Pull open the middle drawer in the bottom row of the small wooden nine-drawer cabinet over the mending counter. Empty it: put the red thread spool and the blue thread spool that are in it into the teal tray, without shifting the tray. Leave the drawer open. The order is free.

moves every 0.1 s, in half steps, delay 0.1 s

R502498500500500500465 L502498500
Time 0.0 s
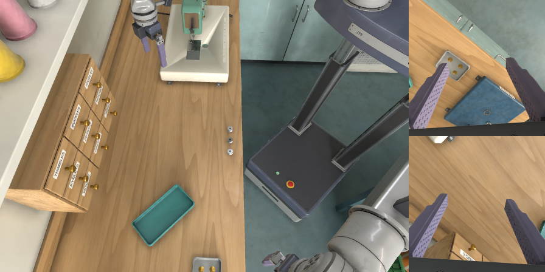C562 R460656405500600500567500425080e485593409 L540656245500600500567500425080e559593261

R499498488498504502500 L508498504498500502500
R493498470496510506500 L515498513496500506500
R487496447491516512500 L525496521492500510500
R479494431489522513500 L535496528489500511500
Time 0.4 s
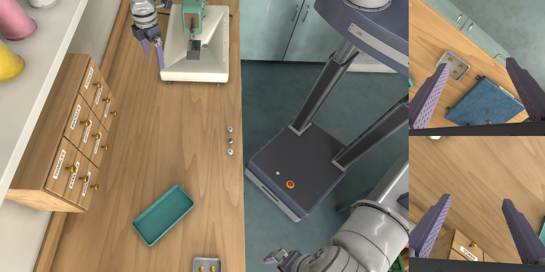C562 R459656401498600498563500423067e485593407 L542656246498600498567500425080e561593263

R476492417487526517500 L540494534487500513500
R472490409487530519500 L542492538487500515500
R471488404487532521500 L544492540487500515500
R471486406489530521500 L546490538487500515500
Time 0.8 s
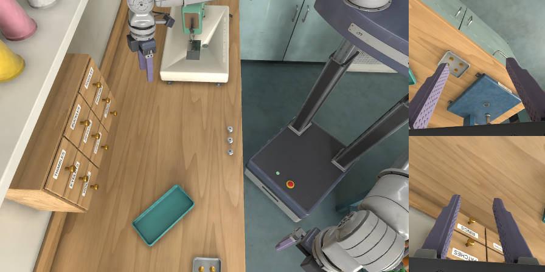C562 R453655384485599492548500412045e487593398 L549655253488599490567500425080e573593274

R469484404491530524500 L546488538485500515500
R471482404491530524500 L546486538485500515500
R471480406493532524500 L544484538485500515500
R470478408493532524500 L544484538487500515500
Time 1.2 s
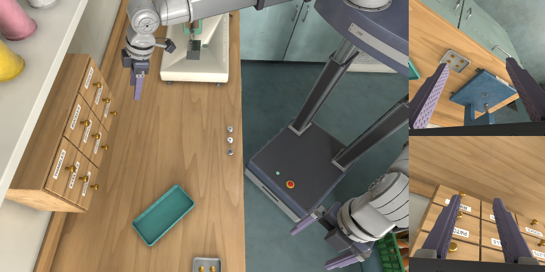C562 R447652365468594491528500404045e490593382 L558653260478596480567500425080e589593288

R468476408495530526500 L544482538487500515500
R470474408497530526500 L544480538487500515500
R474474417497528522500 L540480534487500513500
R477476431497524518500 L533482530489500511500
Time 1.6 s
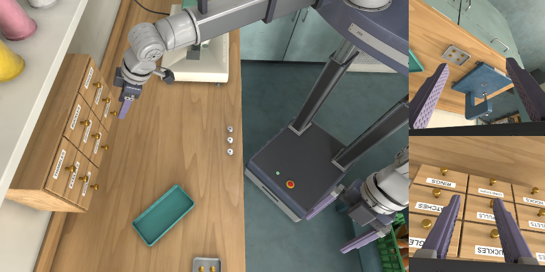C562 R440647345450587498505500400045e494593359 L568649269467590471567500425080e607593304

R482480449499518514500 L525486521492500510500
R486484461499514512500 L519488517494500508500
R493488476500510508500 L513492511
hold
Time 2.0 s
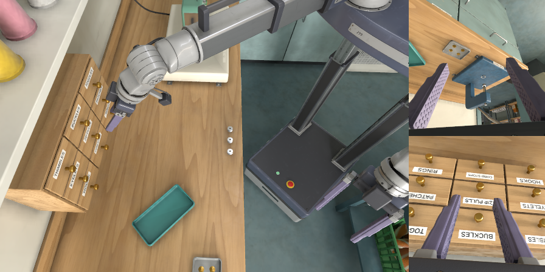C562 R437644337443582503495500400045e494593349 L572647272463587467567500425080e614593310

R500496498 L502498502
hold
hold
R502498500
hold
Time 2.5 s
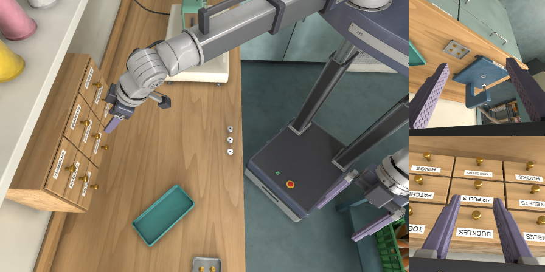C562 R437644336443582503494500400045e494593348 L572647272463587467567500425080e614593310

hold
R504498502
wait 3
R500498500
R500504500e500508498 L502506500e502508500
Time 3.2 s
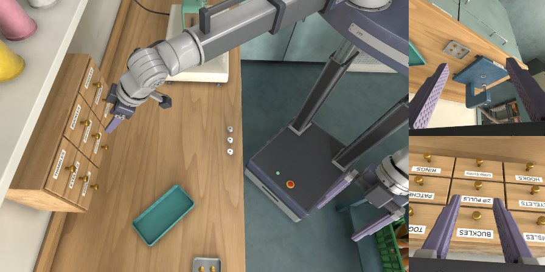C562 R438644336443582503494500400045e494593348 L572647272463587467567500425080e614593310

R500516500e500520498 L502516500e502520500
R502532500e500534500 L502532502e502534500
R502544500e498544500 L500544502e500544500
R502554500e496548500 L500556500e496548496
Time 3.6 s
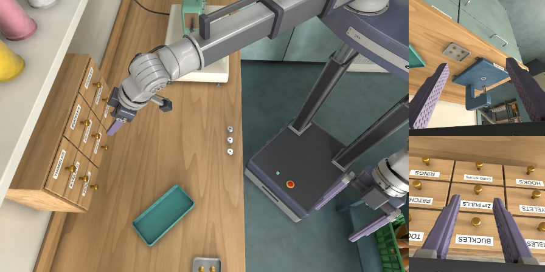C562 R438649336443582503494500400045e494596348 L572652272463587467567500425080e614596310

R500560500e492548500 L502560500e494548494
R500558500e492548500 L502560500e496548496
R500554500e496548500 L502556500e498548498
R502554500e498548500 L500556500e498548498
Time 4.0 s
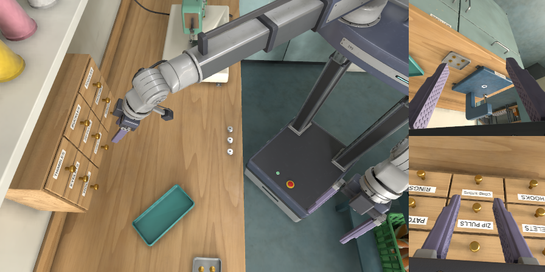C562 R437661336444583503494500400045e493609348 L572664272464588468567500425080e613609309

R502554500e500548500 L500554500e500548500
R502556500e498548500 L500556502e500548500
R502552500e500548500 L502554500e502548502
R500554500e500548500 L502556500e500548500
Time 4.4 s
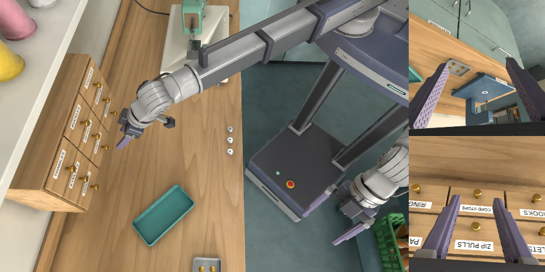C562 R437671336444583503494500400045e493619348 L572674272464588468567500425080e613619309

R502552500e500548500 L502554500e500548500
R500554500e498548500 L500554500e500548500
R502552502e500548500 L500552500e500548500
R500546500e504548500 L502546502e504548504
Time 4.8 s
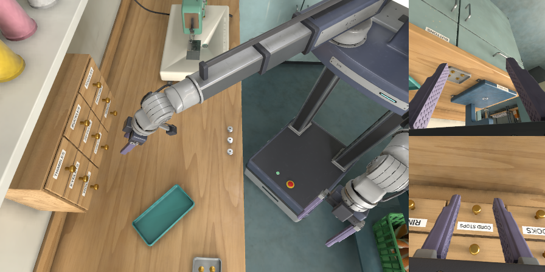C562 R437681336444583503494500400045e494629348 L572683272464587467567500425080e613629309

R502534500e506540500 L502536502e506540506
R502518500e504524498 Le504524504
Re502506500 L500504500
hold
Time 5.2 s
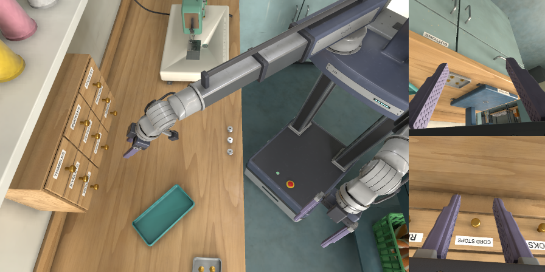C562 R438686336443582503494500400045e494634348 L572688272463587467567500425080e614634310

hold
R498498502
R490498502 L502498500
R478498501
R464498500
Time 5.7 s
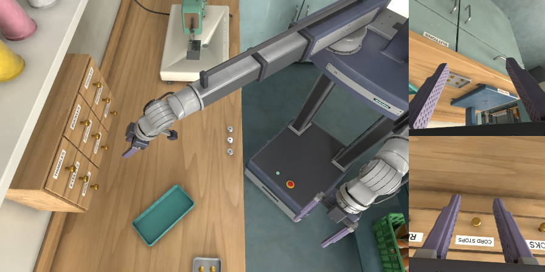C562 R436686337443582503494500400045e494634348 L572688272463587467567500425080e614634310

R456498500
R452498502
R452496502
R458496502
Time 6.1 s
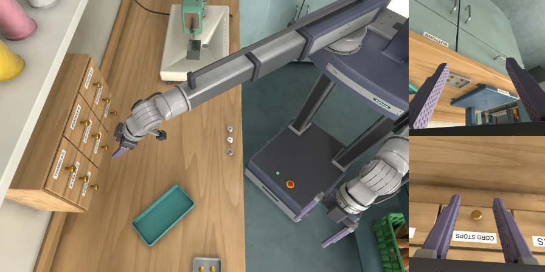C562 R427686337443582503494500400045e486634348 L572688272463587467567500425080e614634310

R468496500502498500500
R476496501
R482496501
hold
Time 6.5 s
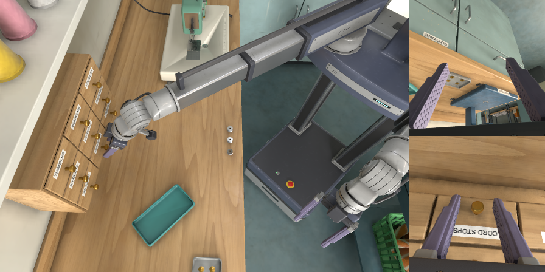C562 R421686337443582504495501400045e479634347 L572688272463587467567500425080e614634310

hold
hold
R500496500500500500460
R500498500500500500460
R500498500500500500460
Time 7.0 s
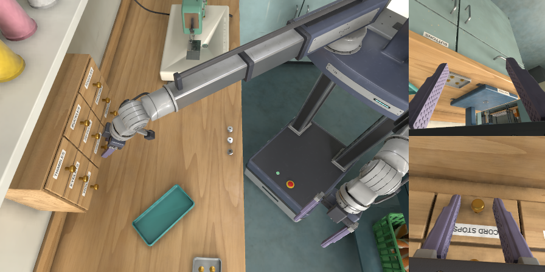C562 R420685337443582504495501400045e478634347 L572688272463587467567500425080e614634310

R502498500500500500460
hold
hold
hold
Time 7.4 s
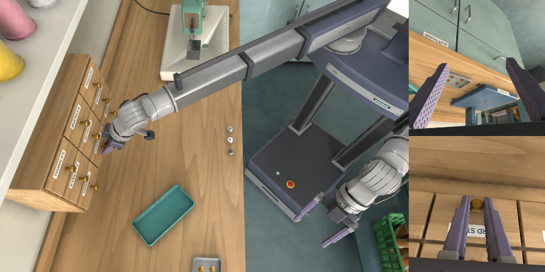C562 R420686336443582503495501400017e478634347 L572688272463587467567500425080e614634310

hold
R504496502
R512496503
R524496501
R536496500
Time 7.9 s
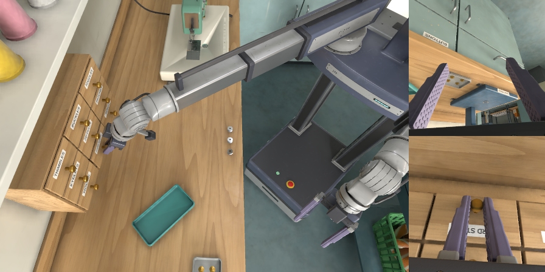C562 R421686336443582503495501400017e478634347 L572688272463587467567500425080e614634310

R546496500
R560496499498500500500
R568496499
R568496499
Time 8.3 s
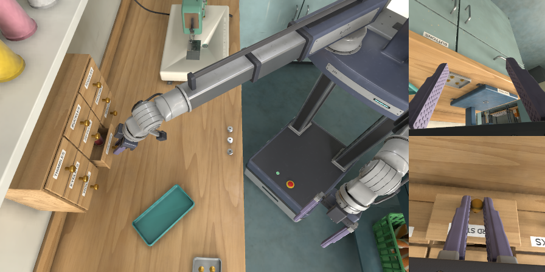C562 R431686336443582503495501400017e486634347 L572689272463587467567500425080e614634310

R564496499
R556496499
R546496500
R534496500
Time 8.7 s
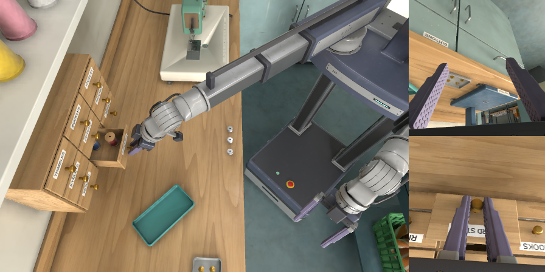C562 R442686335442582503495500400017e498634348 L572689272463587467567500425080e614634310

R526496501
R516496501
hold
R504496502
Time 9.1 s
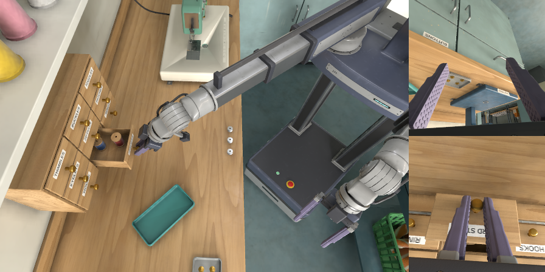C562 R446686335443582503495500400017e502634348 L572689272463587467567500425080e614634310

hold
hold
R504496502498500500537
hold
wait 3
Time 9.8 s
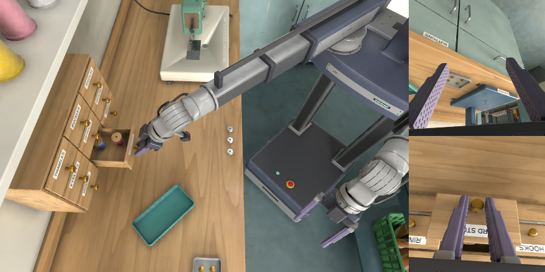C562 R446685335442582503495500400027e503634348 L572688272463587467567500425080e614634310

hold
R500498500
hold
hold
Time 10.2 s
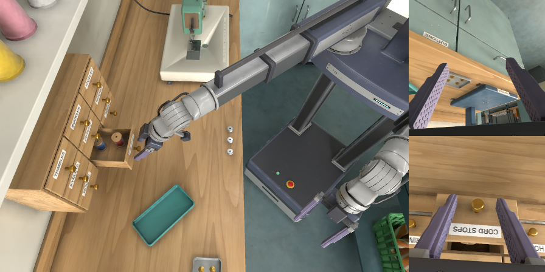C562 R446685335442582503495500400054e503634348 L572688272463587467567500425080e614634310

hold
R500494500 L500494500
R500482500e500484498 L500482500e500484500
R500466500e500468498 L500466500e500468500
R502450500e504458498 L502450502e504458504
R502438500e508452500 L502438502e508452506
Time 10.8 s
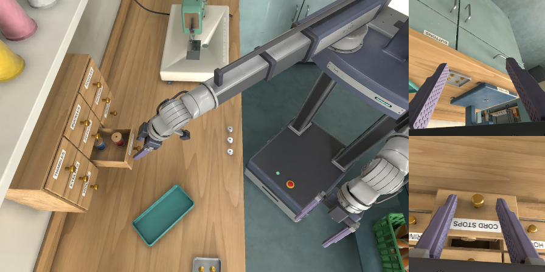C562 R446683335443582503495500400054e503631348 L572686272463587467567500425080e614631310

R502436500e508452500 L502436500e508452506
R502438502e506452500 L500438500e506452504
R500440502e502452500 L500440500e502452502
R500442500e502452500 L500442500e502452502
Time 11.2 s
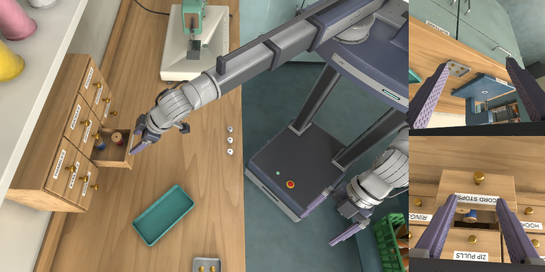C562 R446671335441581503495500400054e504619348 L572674272462586466567500425080e614619311

R500446500e498452498 L502446500e498452498
R502460500e494458500 L502460500e496458496
hold
hold
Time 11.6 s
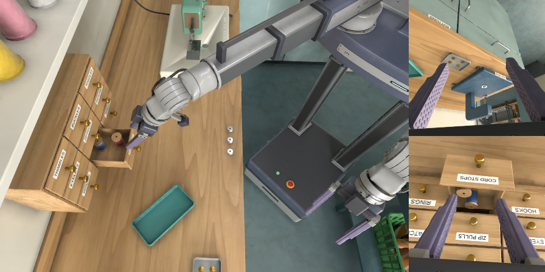C562 R446662335442582503495500400054e503610348 L572665272463587467567500425080e614610310

R500500500
hold
hold
R496498502500494500488
R490500504500486498500
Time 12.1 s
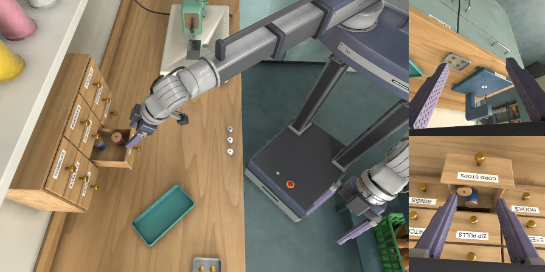C562 R446662335443582503495500400054e503611348 L572665272463587467567500425080e614611310

R486504505500478496500
R484506505500474494500
R480506507500470494500
R478506507500466494500
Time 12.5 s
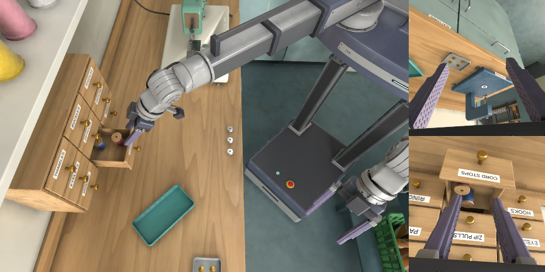C562 R443663336445584494510500401042e498611354 L572665272463587467567500425080e614611310

R478506507502464492500
R478506507502464492500
R478506507502466492500
R478506509502464494500
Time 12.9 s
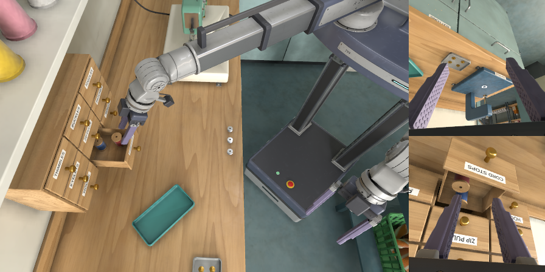C562 R439665337451586484531500405042e491611359 L572665272463587467567500425080e614611310

R480506509504464494500
R480506509504466494500
R480506509504466494500
R480504509504466494500
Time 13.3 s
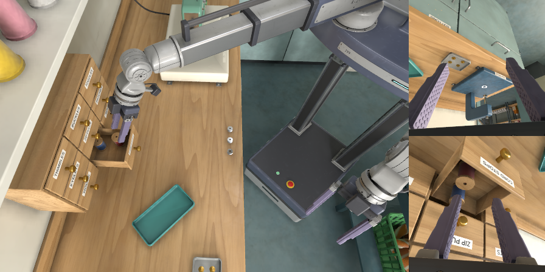C562 R434666339460588476553500415042e482611365 L572665272463587467567500425080e614611310

R484504507504470496500
R486502507504476496500
R490502506504482496500
R494500504502486498500
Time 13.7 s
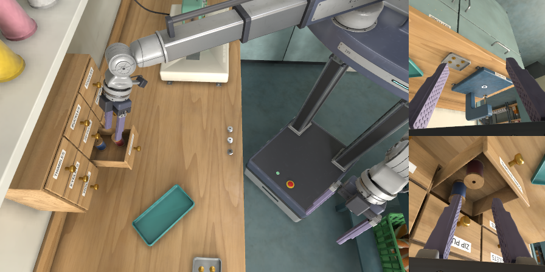C562 R431668340469590471569501428042e473611369 L572665272463587467567500425080e614611310

R496498502
R500498502
hold
hold
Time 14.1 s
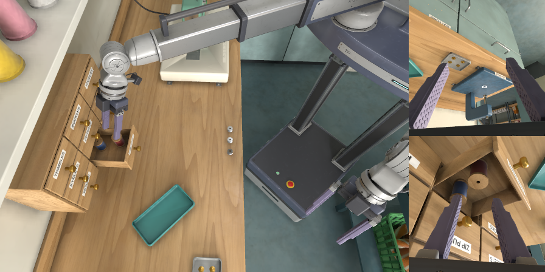C562 R429668341472591470574501432042e471611369 L572665272463587467567500425080e614611310

R502498500500500500500
R502502500 L502502500
R502516500e498518500 L502516500e500518500
R502534500e498534500 L500532500e500534500
R500546500e496546498 L500546500e498546498
R500550500e498550498 L500550500e498550500
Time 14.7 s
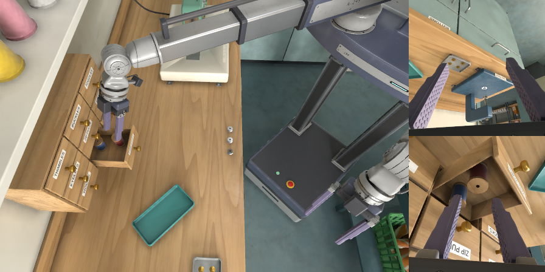C562 R430671341472591470574501432042e471614370 L572668272463587467567500425080e614614310

R500544500e500546500 L502544500e502546500
R502528500e500532500 L502528500e502532502
hold
hold
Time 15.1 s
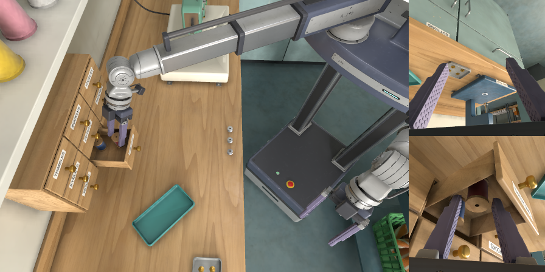C562 R429680341472591470574501432042e471623369 L572677272463587467567500425080e614623310

hold
R502498500500500500460
R502498500500500500460
R502498500500500500460
hold
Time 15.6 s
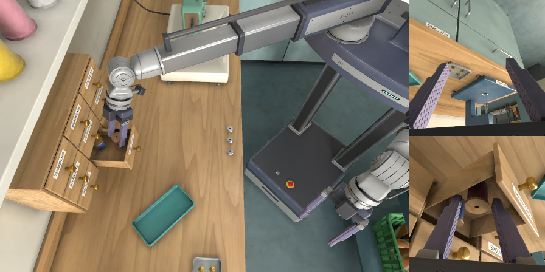C562 R430680341472591470574501432042e471623369 L572677272463587467567500425080e614623310

R500498500500500500460
hold
hold
hold
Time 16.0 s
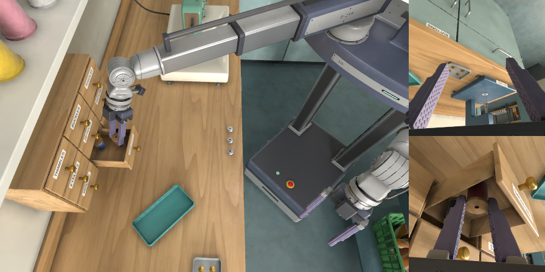C562 R430680341472591470574500432029e471623369 L572677272463587467567500425080e614623310

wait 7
R502494500 L502494500
R502484500e500486500 L502484500e500486500
R502466500e500470500 L502466502e502470502
R502448500e502456502 L502450502e502456502
R502436500e504450504 L500438500e506450504
